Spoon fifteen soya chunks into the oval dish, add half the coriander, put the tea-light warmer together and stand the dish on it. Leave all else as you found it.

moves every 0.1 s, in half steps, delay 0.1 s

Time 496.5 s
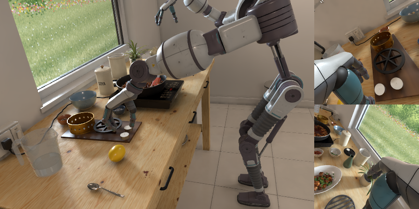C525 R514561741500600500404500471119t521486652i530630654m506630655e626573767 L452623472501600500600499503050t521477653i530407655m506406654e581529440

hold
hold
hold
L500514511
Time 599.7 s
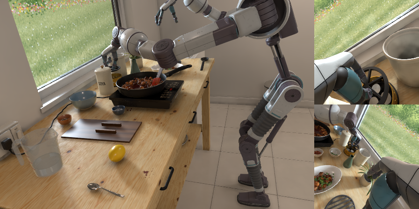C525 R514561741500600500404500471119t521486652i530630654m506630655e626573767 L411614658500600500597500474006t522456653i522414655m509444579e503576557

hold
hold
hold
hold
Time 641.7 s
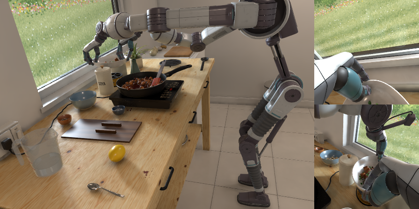C525 R438601656494594465401491493005t521550652i528570654m506580654e565599714 L384601658498597526600500507000t521449652i529428654m506430654e498537568

hold
hold
hold
hold
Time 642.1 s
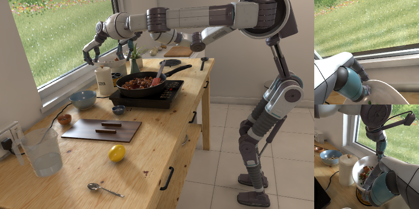C525 R438601657494594465401491493005t521550653i528570654m506580654e565599714 L384601657498597526600500507000t521449652i529428654m506430654e498536568

hold
hold
hold
hold
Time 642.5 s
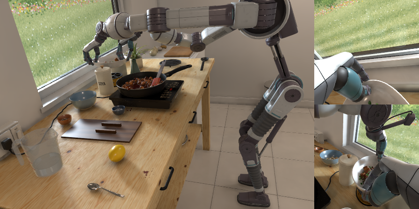C525 R438601657494594465401491493005t521550653i528570654m506580654e565599714 L384601658498597526600500507000t521449652i529428654m506430654e498536568

hold
hold
hold
hold
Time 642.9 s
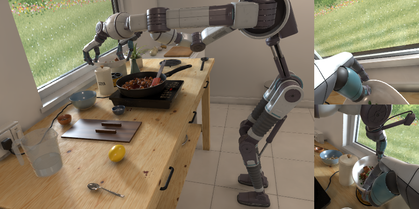C525 R438601657494594465401491493005t521550653i528570654m506580654e565599714 L384601658498597526600500507000t521449652i529428654m506430654e498536568

hold
Rt506524489
hold
hold
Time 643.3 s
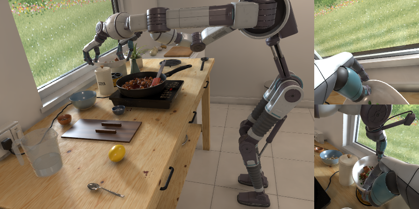C525 R438601657494594465401491493005t521550652i528570654m506580654e565599714 L384601658498597526600500507000t521449652i529428654m506430654e498536568

Lt502477490m501510495
hold
hold
hold
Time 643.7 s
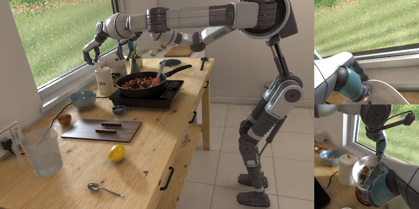C525 R438601657494594465401491493005t521550652i528570654m506580654e565599714 L384601658498597526600500507000t521449652i529428654m506430654e498536568

hold
hold
hold
hold
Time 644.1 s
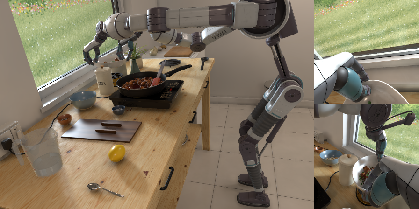C525 R438601657494594465401491493005t521550652i528570654m506580654e565599714 L384601658498597526600500507000t521449652i529428654m506430654e498536568

hold
hold
hold
hold
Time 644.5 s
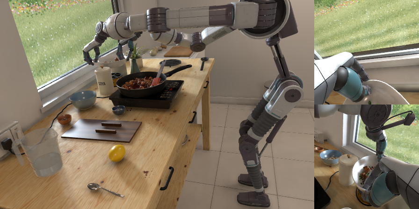C525 R438601657494594465401491493005t521550652i528570654m506580654e565599714 L384601658498597526600500507000t521449652i529428654m506430654e498536568

hold
hold
hold
hold
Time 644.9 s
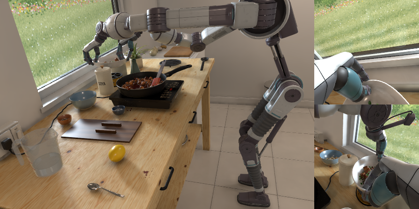C525 R438601657494594465401491493005t521550652i528570654m506580654e565599714 L384601658498597526600500507000t521449652i529428654m506430654e498536568

hold
hold
hold
hold
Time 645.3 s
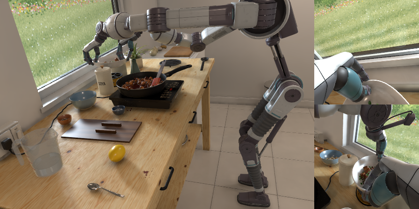C525 R438601657494594465401491493005t521550652i528570654m506580654e565599714 L384601658498597526600500507000t521449652i529428654m506430654e498536568

hold
hold
hold
hold
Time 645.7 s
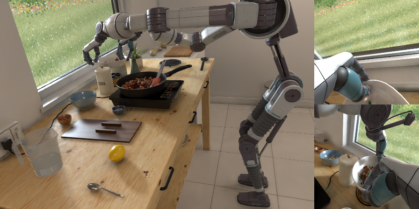C525 R438601657494594465401491493005t521550652i528570654m506580654e565599714 L384601658498597526600500507000t521449652i529428654m506430654e498536568

hold
hold
hold
hold
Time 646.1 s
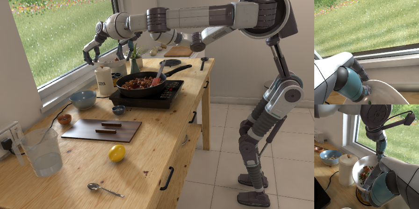C525 R438601657494594465401491493005t521550652i528570654m506580654e565599714 L384601658498597526600500507000t521449652i529428654m506430654e498536568

hold
hold
hold
hold
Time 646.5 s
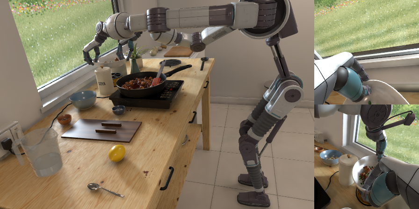C525 R438601657494594465401491493005t521550652i528570654m506580654e565599714 L384601658498597526600500507000t521449652i529428654m506430654e498536568

hold
hold
hold
hold
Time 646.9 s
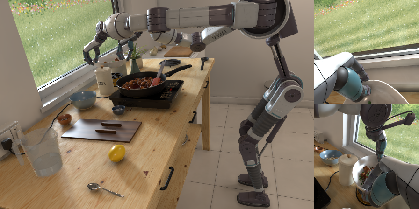C525 R438601657494594465401491493005t521550652i528570654m506580654e565599714 L384601658498597526600500507000t521449652i529428654m506430654e498536568

hold
hold
hold
hold
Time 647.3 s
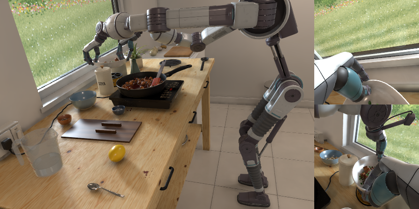C525 R438601657494594465401491493005t521550652i528570654m506580654e565599714 L384601658498597526600500507000t521449652i529428654m506430654e498536568

R501514501 L499512501
R500530503 L499528501
R500540503 L499538501
R500536503 L497534503
